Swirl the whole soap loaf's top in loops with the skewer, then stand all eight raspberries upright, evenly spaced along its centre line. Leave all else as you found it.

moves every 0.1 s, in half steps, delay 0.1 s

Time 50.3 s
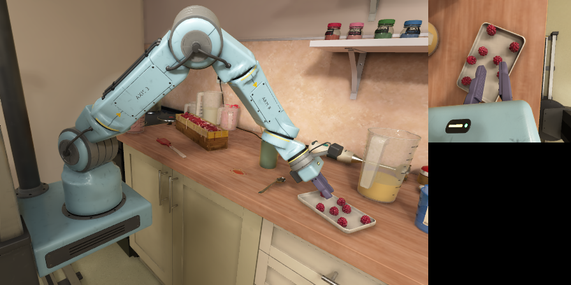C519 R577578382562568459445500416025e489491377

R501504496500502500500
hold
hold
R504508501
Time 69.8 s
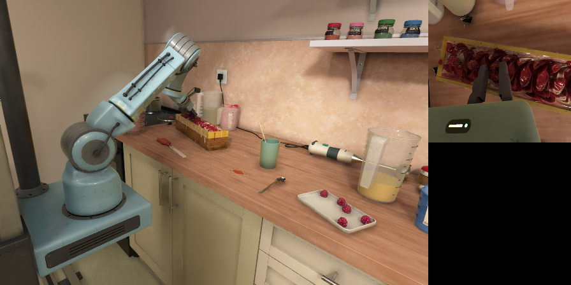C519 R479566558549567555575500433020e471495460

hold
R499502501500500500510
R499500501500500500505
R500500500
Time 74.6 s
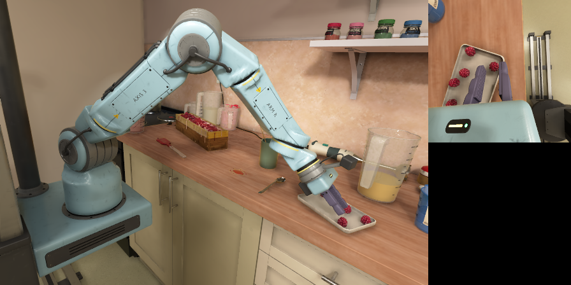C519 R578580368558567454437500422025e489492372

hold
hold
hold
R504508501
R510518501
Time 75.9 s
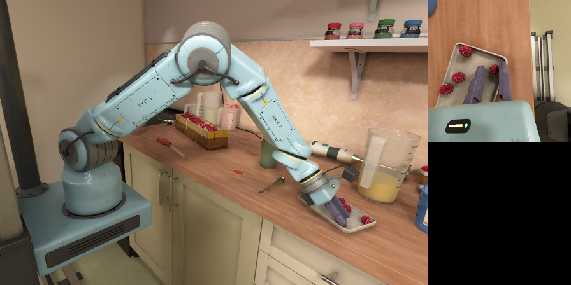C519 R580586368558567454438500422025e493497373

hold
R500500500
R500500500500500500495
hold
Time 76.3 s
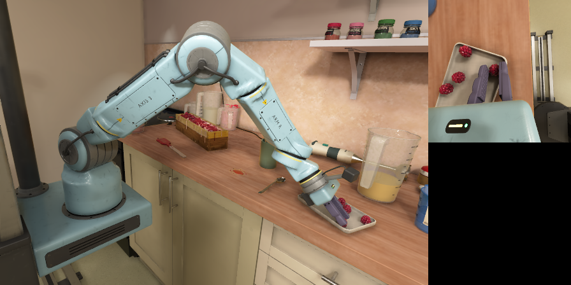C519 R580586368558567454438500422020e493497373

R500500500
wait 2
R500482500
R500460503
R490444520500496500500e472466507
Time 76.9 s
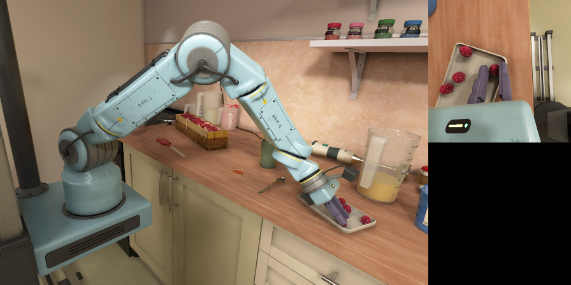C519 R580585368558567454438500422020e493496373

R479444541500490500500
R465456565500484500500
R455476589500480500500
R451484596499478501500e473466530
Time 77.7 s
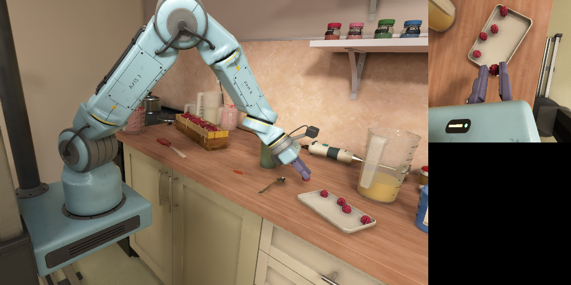C519 R565570398567567469458500409020e480480383

R451484596500476500500e477478531
R451486596500478500500e481482526
R449486594500478500500
R449486597500478500500
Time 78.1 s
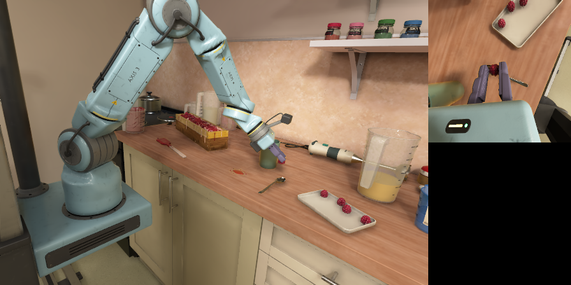C519 R554567419572567481474500403020e474475390

R451488596501478501500
R449490594501478501500e487490529
R451488593500478500500e490492529
R449488597500476500500e492494533
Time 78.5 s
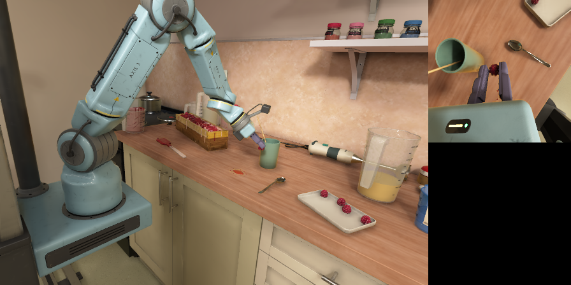C519 R542564441574567494491500400020e471472398

R449490597500476500500e493496534
R448490596500478500500e495498536
R448490596500478500500e499500537
R449492597500478500500e500502538
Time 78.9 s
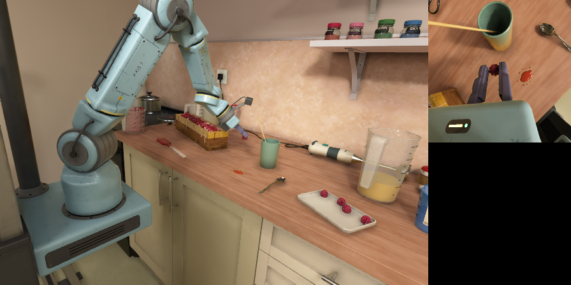C519 R531562462574567506509500400020e469471405

R449494597500476500500e503506538
R449494597500476500500e505508539
R448494596501478501500e506510541
R447494597501478501500e508512545
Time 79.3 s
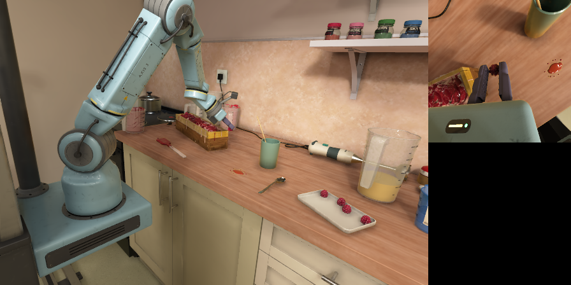C519 R520560484571567519526499403020e470472414

R448494596500478500500e508514548
R448494596500478500500e507516549
R448496596500476500500e507518549
R447496597500476500500e507520552
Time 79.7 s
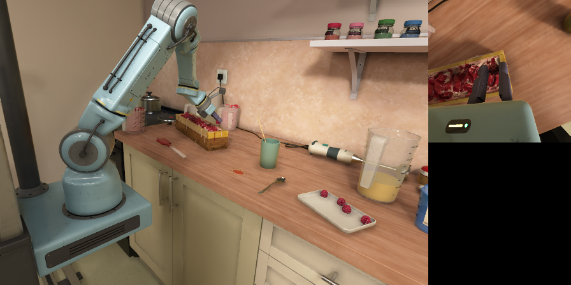C519 R508559505567568531542500409020e471475425

R448496596500478500500e505522554
R447496597500478500500e504524555
R446498595503476500500e501528555
R446504595503476500500e503532557
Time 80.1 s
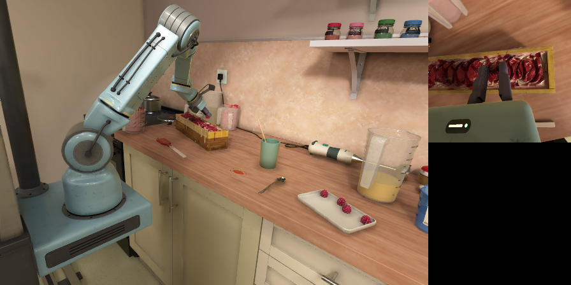C519 R496558527561568541557499418020e472480437

R450512587500478500500e504536558
R464518567500484500500
R477518544500488500500
R490512520
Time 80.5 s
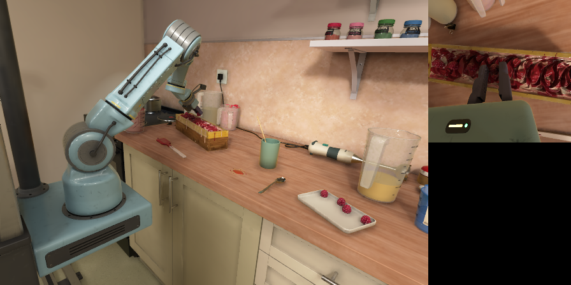C519 R486560546553568551569500428020e473487449

R497504506
hold
hold
R500510500
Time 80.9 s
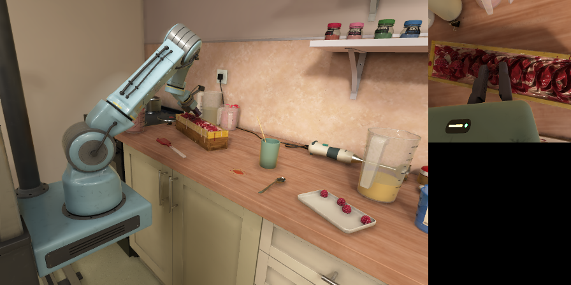C519 R484562548552568552571500430020e473489451

R500518500
R499522501
R499524501
R500520500
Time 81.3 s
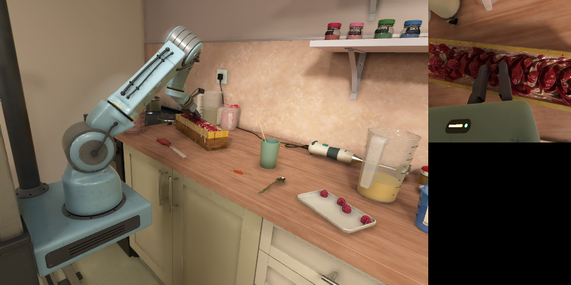C519 R484565548552568552571500430020e473490453

R501512499
hold
R500502500500500500510
R500502500500500500505
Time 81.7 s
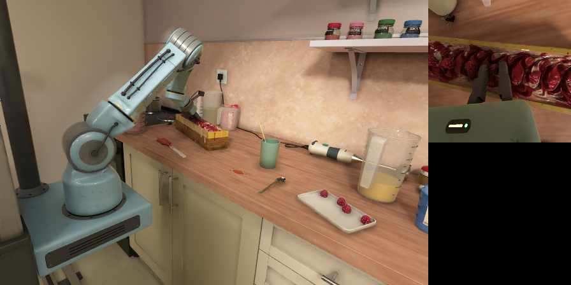C519 R484568548552568552571500430020e474492454

hold
hold
hold
hold
R501480499
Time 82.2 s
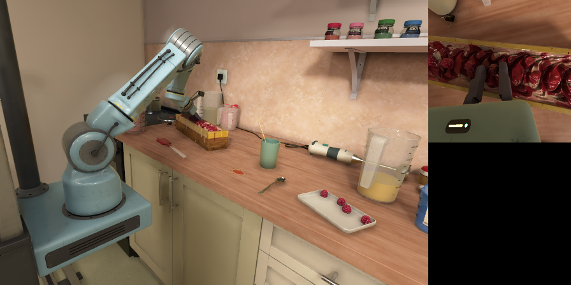C519 R484568548552568552571500430025e474492454

R508464491e499482477
R524460465500506500500e501472460
R539468436500514500500e500464446
R547478418500518500500e499464439
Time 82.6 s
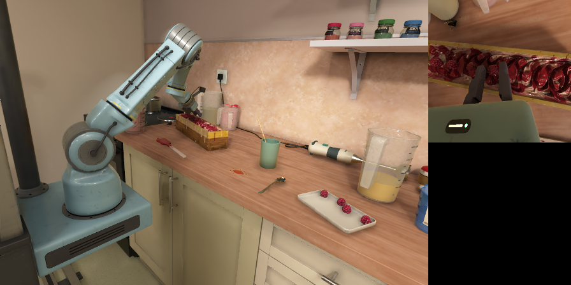C519 R487562545553568551569500428025e474488449

R552488410500522500500e497466438
R555494407500522500500e497470441
R554494405500522500500e496470439
R554494405500522500500e493474442
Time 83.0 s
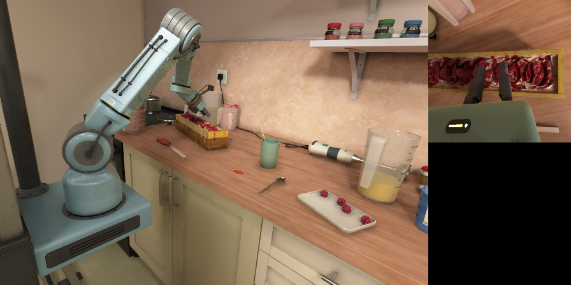C519 R498559525560567543558500418025e473480435

R554494408500522500500e490476445
R555494407500522500500e489478447
R555496407499522499500e488478448
R554496405497522500500e485480451
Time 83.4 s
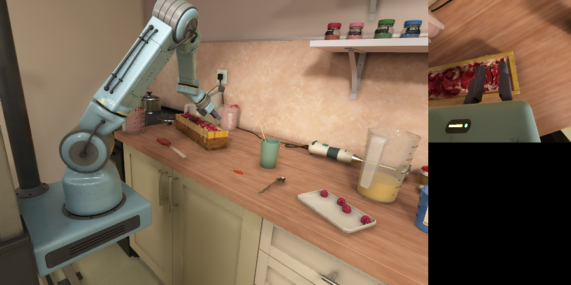C519 R510557505566567533544501410025e471475422

R554494405499522501500e485482451
R554494405500522500500e484484453
R554494405500522500500e485486457
R552494410500520500500e485488460
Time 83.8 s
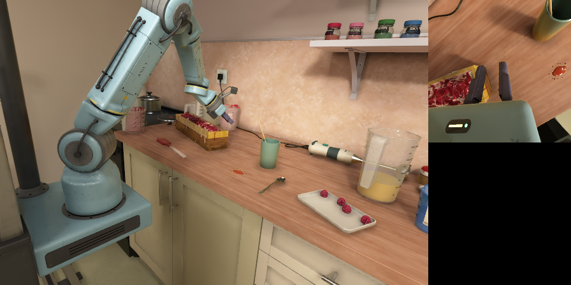C519 R522556483571568521528500404025e468471412

R552494407500520500500e488490462
R552498407500522500500e493496466
R556500408499522499500e499500469
R558504412499522499500e506504470
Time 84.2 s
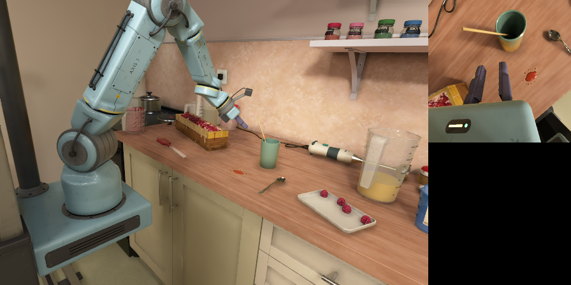C519 R533555463573568509512500401025e465469403

R559508411500522500500
R561514415500522500500
R563520416500522500500
R564526420500522500500e538526473
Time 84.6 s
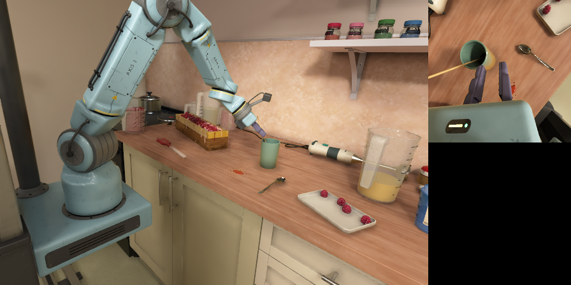C519 R547557443574567497495500400025e468470397

R567530420500522500500e547532472
R569536425500522500500e548536476
R567538429499522499500e551542479
R568542432499522499500
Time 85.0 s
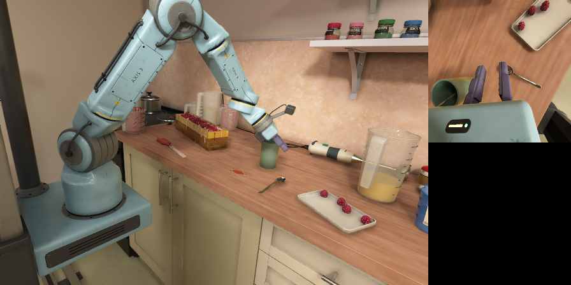C519 R561563425572568484479500402025e478477391

R568546434500522500500
R565548435501520499500
R558546436501520499500e546550482
R541534448499516499500e533540484
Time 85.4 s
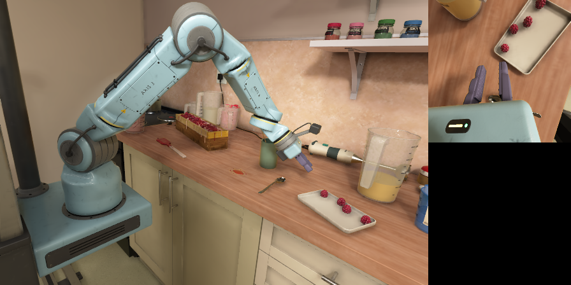C519 R576574410568568472463500407025e489488388

R525524463499510499500
R510512483500504500500
hold
hold
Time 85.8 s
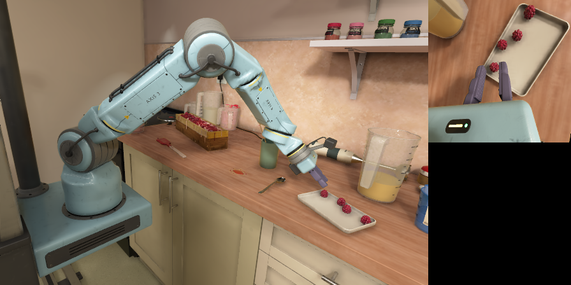C519 R583579401566567466455500411025e494494385

hold
hold
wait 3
R504510501
R509520502
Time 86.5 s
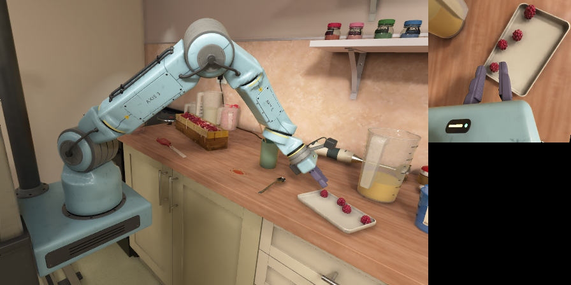C519 R583579401566567467455500411025e494494385

R512526505
R510526504
R507524501
R503516500
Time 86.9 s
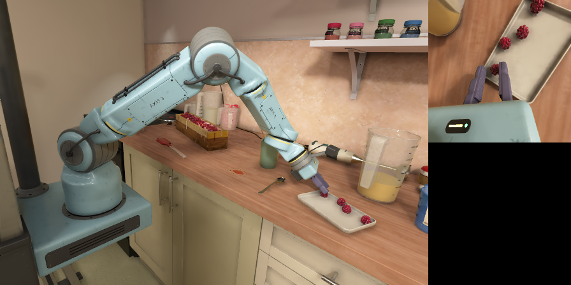C519 R585585402566567467455500411025e498498386

R500508500
R499504501
hold
R500500500
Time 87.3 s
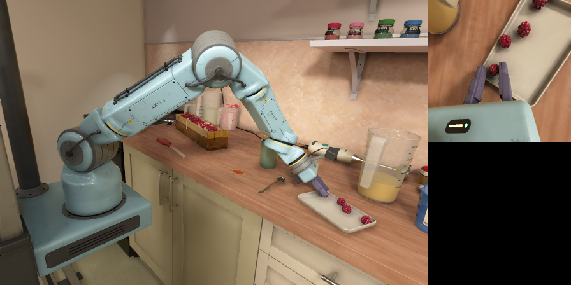C519 R585587402566567467455500411025e499500386

R501500499500500500492
hold
R500500500
hold
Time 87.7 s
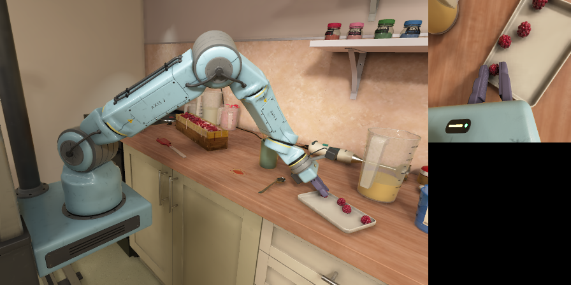C519 R585587402566567467455500411020e499500386

hold
R500500500500500500496
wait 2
R500480500
R497458503
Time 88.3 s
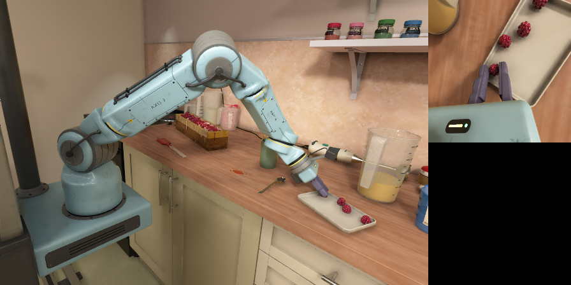C519 R585587402566567467455500411019e499500386

R485440513500496500500e470462497
R469434526500492500500
R446442545500486500500
R431458561500480500500
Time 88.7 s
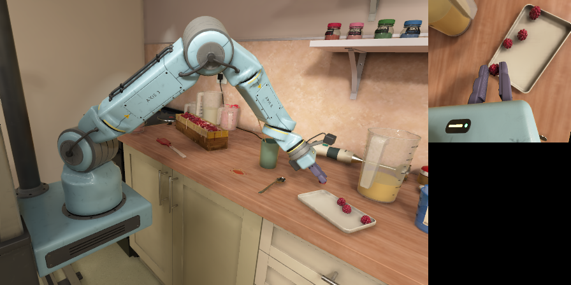C519 R582575405567567469458500409019e492491387

R425466570500476500500e451452512
R426470573500478500500e454458512
R429472576500478500500e457462520
R429476581499476501500e459466525
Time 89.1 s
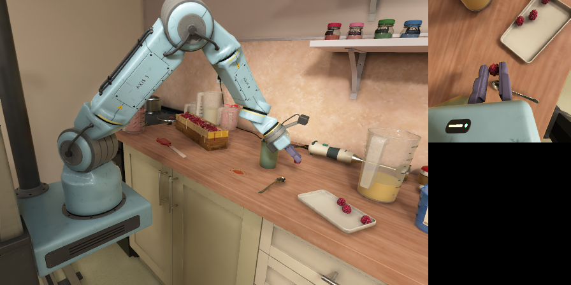C519 R566567420572567480473500404019e481480390

R430480583500478503500e464470524
R435484584501478501500e470476527
R438486589500476500500e476482529
R438490592500478500500e483488531
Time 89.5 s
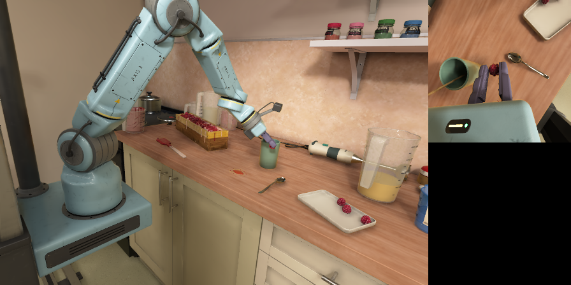C519 R551562438574567493490500400019e473474395

R441494592500478500500e489492533
R445494593500478500500e493496534
R444496595501478501500e499500534
R445498593500478503500e500502535
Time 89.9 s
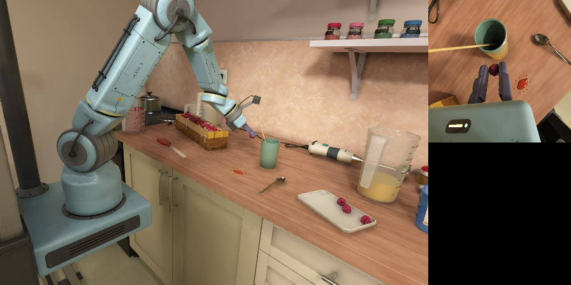C519 R537560459574567506508500400019e470472403

R445498593500478500500e503504538
R445496596500476500500e505506539
R445496596500476500500e506508541
R444496595500478500500e506510544
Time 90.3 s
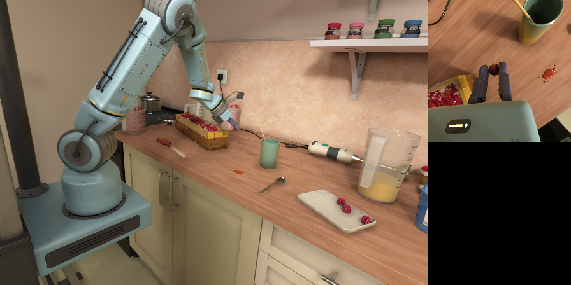C519 R525559480571568518525500403019e471472411

R444496595500478500500e506512546
R444498595500478500500e506514546
R444496595501478501500e507516549
R442496596501476501500e505518551
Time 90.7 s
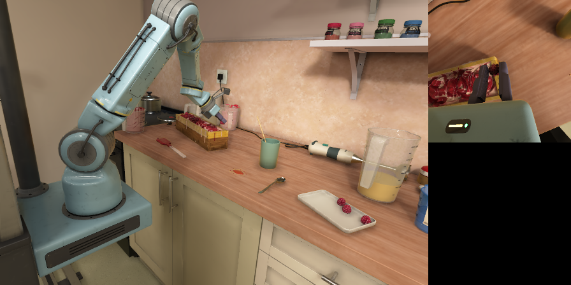C519 R512559501567568530541500409019e472475421

R445496593500478500500e504520552
R444500595500478500500e504524555
R442506593500476500500e504526558
R445514585500478500500e506530556
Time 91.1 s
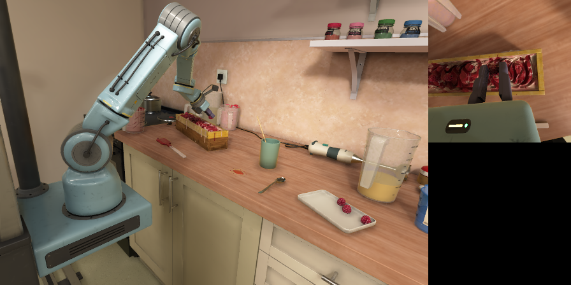C519 R500558523561568541556500417019e473479433

R458518564500484500500e506526546
R471518541501488501500
R487510518
R496504504501498499500
